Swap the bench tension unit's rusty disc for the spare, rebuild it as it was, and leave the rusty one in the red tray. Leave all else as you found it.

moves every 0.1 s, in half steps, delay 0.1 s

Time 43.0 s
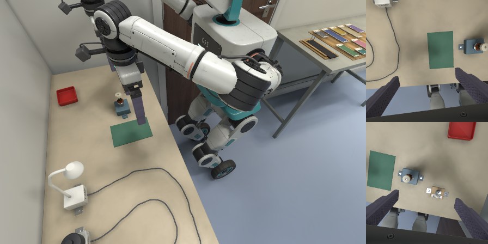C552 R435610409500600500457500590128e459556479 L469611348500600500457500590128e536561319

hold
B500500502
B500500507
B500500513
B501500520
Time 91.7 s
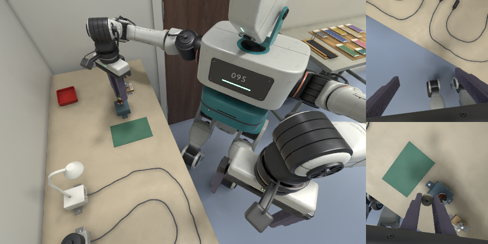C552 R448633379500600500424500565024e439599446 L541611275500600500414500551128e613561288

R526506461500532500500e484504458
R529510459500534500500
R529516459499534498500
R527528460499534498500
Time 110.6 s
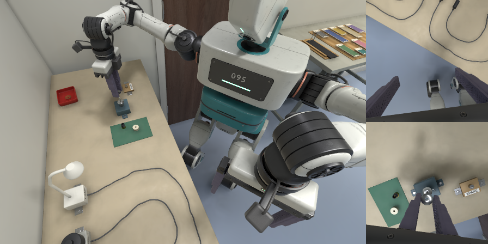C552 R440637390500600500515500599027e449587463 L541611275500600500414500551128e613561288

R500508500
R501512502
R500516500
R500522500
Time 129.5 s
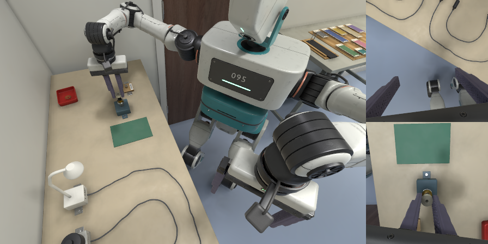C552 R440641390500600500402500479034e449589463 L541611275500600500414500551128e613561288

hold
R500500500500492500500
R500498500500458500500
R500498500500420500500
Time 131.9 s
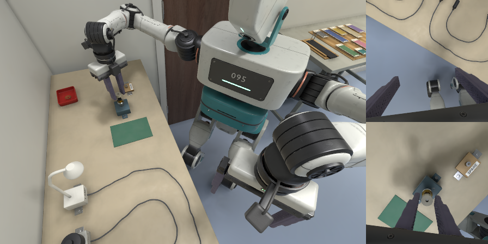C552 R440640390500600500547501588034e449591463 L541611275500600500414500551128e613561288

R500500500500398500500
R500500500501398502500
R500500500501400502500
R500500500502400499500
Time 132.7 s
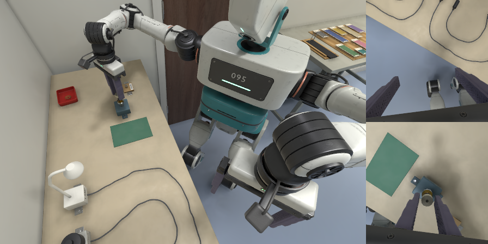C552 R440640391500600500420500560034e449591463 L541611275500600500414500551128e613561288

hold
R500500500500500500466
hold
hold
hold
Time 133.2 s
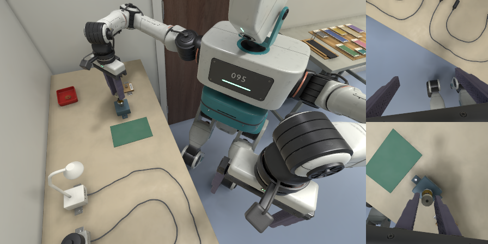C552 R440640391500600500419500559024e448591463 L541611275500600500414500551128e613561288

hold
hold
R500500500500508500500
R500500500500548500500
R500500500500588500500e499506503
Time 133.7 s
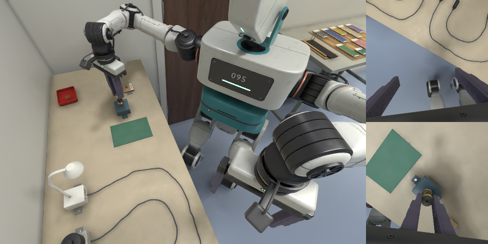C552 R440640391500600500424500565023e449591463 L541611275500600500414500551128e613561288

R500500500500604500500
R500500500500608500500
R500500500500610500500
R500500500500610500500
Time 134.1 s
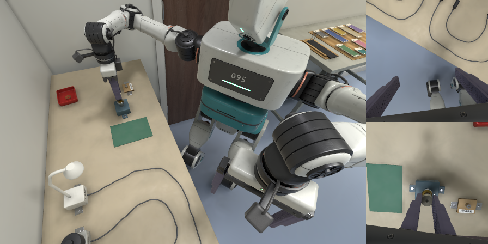C552 R440641391500600500493500600023e449591463 L541611275500600500414500551128e613561288

R500500500500610500500
R500500500500608500500
R500500500500608500500
R500500500500610500500
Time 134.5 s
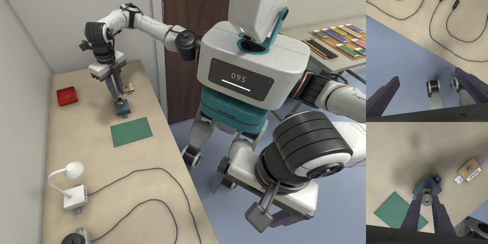C552 R440641391500600500569500572023e449590463 L541611275500600500414500551128e613561288

R500500500500610500500
R500500500500608500500e498502497
R500500500500608500500
R500500500500610500500
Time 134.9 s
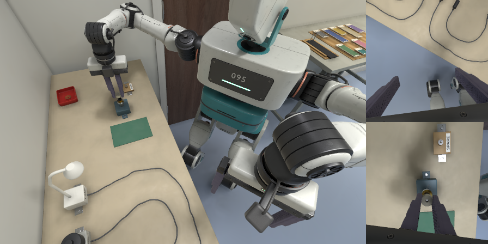C552 R440641391500600500600500497023e449590463 L541611275500600500414500551128e613561288

R500500500500610500500
R499500498500610500500
R499500498500608500500
R500500500498608501500e500504500
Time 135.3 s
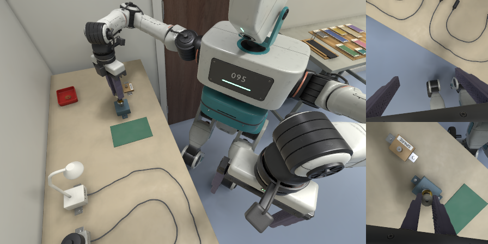C552 R440641391500600500564500423023e449590463 L541611275500600500414500551128e613561288

R500500500500610500500
R500500500500610500500
R500500500500610500500
R500500500500608500500
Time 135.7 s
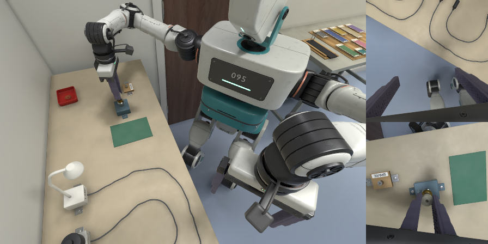C552 R440641391500600500486500401023e449590463 L541611275500600500414500551128e613561288

R500500500500608500500
R500500500500610500500
R500500500500610500500
R500500500500602500500
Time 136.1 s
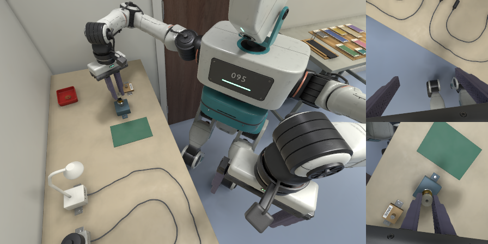C552 R440641391500600500417500444023e449589463 L541611275500600500414500551128e613561288

R500500500500562500500
R500500500500520500500
hold
hold
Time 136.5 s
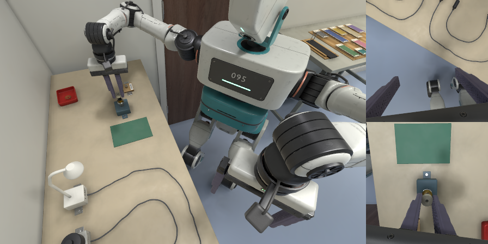C552 R440641391500600500402500479023e449589463 L541611275500600500414500551128e613561288

R500500500500500500511
hold
hold
hold
R500500500500476500500
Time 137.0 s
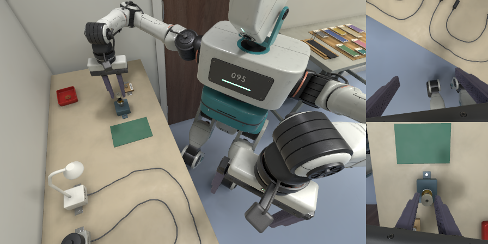C552 R440641391500600500402500479034e449589463 L541611275500600500414500551128e613561288

R500500500500430500500
R500500500500400500500e499508503
R500500500500394500500
R500500500500392500500
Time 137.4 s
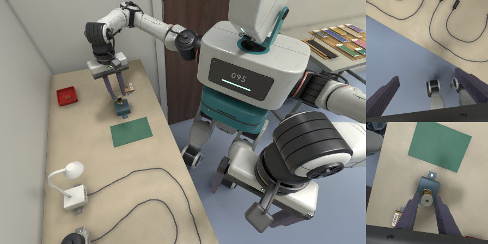C552 R440641391500600500428500431034e449590463 L541612275500600500414500551128e613561288

R500500500500390500500
R500500500500390500500
R500500500500392500500
R500500500500392500500
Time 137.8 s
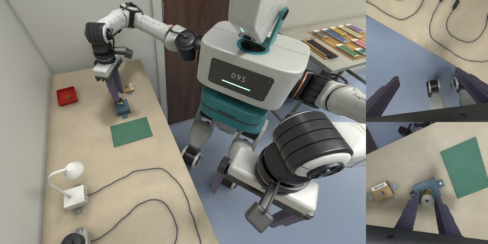C552 R440641391500600500503500400034e449590463 L541611275500600500414500551128e613561288

R500500500498392501500
R500500500498390501500
R500500500500390500500
R500500500501392502500
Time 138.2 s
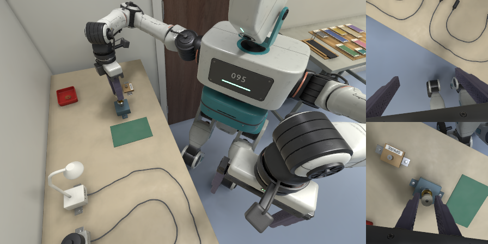C552 R440641391500600500576500436034e449590463 L541611275500600500414500551128e613561288

R500500500501392502500e496510498
R500500500500392500500
R499500498500392500500
R500500500502390499500
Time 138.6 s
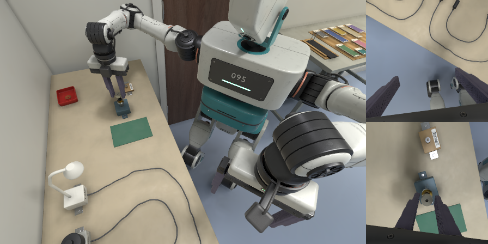C552 R440641391500600500599501513034e449591463 L541611275500600500414500551128e613561288

R500500500502390499500
R500500500500392500500
R500500500500392500500
R500500500500392500500
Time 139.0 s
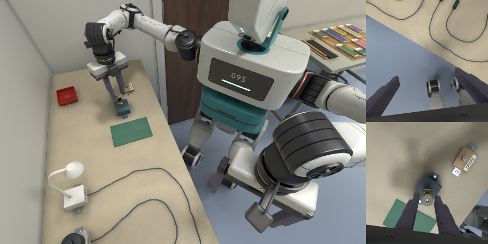C552 R440641391500600500557500582034e449591463 L541611275500600500414500551128e613561288

R500500500500390500500
R500500500500390500500
R500500500500392500500
R500500500501392502500
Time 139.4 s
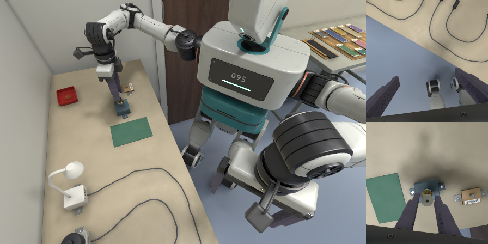C552 R440641390500600500477500597034e449591463 L541611275500600500414500551128e613561288

R500500500501392502500
R500500500500416500500e496510498
R500500500500460500500
hold
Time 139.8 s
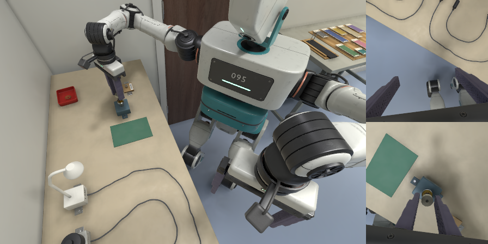C552 R440641390500600500421500561034e448592463 L541611275500600500414500551128e613561288

hold
R500500500500500500466
hold
hold
hold
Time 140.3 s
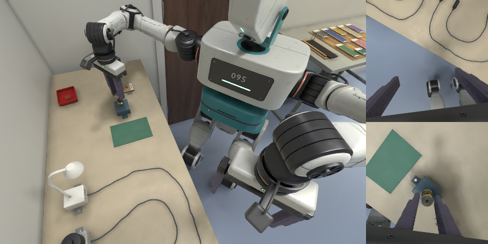C552 R440641390500600500420500560024e448592463 L541611275500600500414500551128e613561288

hold
hold
R500500500500526500500
R500500500500570500500
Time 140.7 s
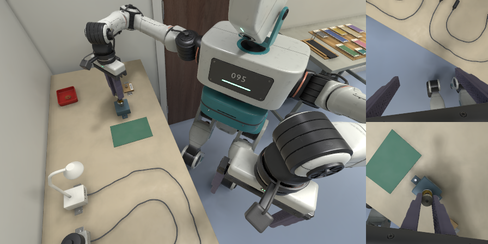C552 R440641391500600500425500566023e448592463 L541611275500600500414500551128e613561288

R500500500500600500500
R500500500500608500500
R502500499499608498500
R502500499499608498500
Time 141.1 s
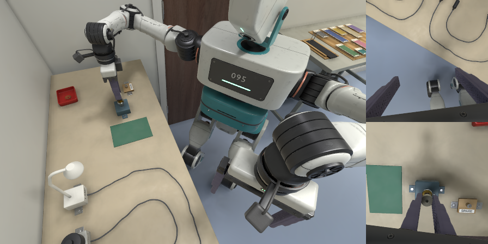C552 R440641391500600500494500600023e448591463 L541611275500600500414500551128e613561288

R502500499499608498500
R502500499497610499500
R502500499498610501500
R502500499498608501500
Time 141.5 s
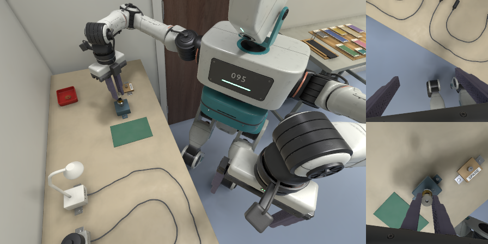C552 R440641391500600501570500571023e448591463 L541611275500600500414500551128e613561288

R502500499498608501500
R501500497498610501500
R501500497498610501500
R501500497498608501500e499506503
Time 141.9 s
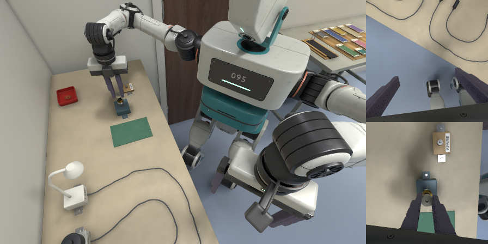C552 R440641391500600501600500495023e449590463 L541611275500600500414500551128e613561288

R499500498498608501500
R499500498498610501500
R499500498498610501500
R499500498498610501500
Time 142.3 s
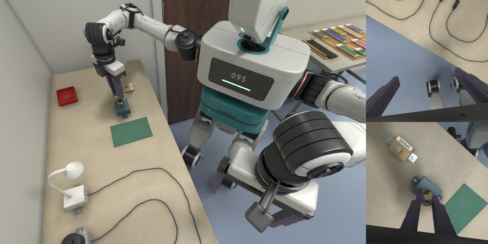C552 R440641391501600500564500423023e449591463 L541611275500600500414500551128e613561288

R499500498499610503500
R499500498499608503500
R499500498500608500500
R499500498500610500500
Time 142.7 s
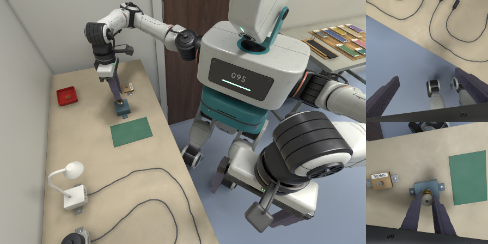C552 R440641391500600500485500401023e449590463 L541611275500600500414500551128e613561288

R500500500500610500500
R500500500500608500500
R500500500500608500500e499502498
R500500500500610500500
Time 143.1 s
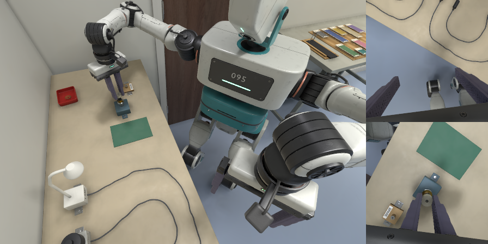C552 R440641391500600500417500445023e449589463 L541611275500600500414500551128e613561288

R500500500500584500500
R500500500500540500500
hold
hold
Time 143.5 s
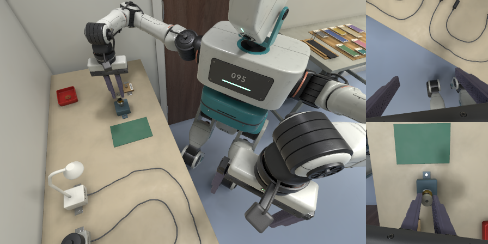C552 R440641390500600500402500480023e449589463 L541611275500600500414500551128e613561288

R500500500500500500511
hold
hold
hold
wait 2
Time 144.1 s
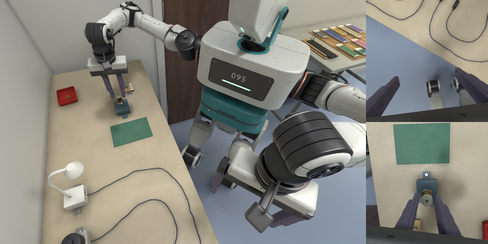C552 R440641390500600500402500480034e449589463 L541611275500600500414500551128e613561288

R500500500500492500500
R500500500500456500500
R500500500500418500500
R500500500500402500500
